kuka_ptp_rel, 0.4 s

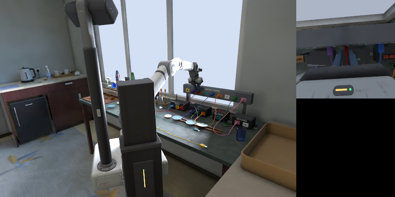R joints 51 53 49 -3 55 8, 559 -626 200, 21 -33 -92, -84 -54 0, 22. Torso joints 430. Base. Camera -815 88 615, 93 -19 -30, -22 -97 -6

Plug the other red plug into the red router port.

PTP_REL {A1 -3.31, A2 -5.90, A3 9.42, A4 5.89, A5 -3.59, A6 -14.64}
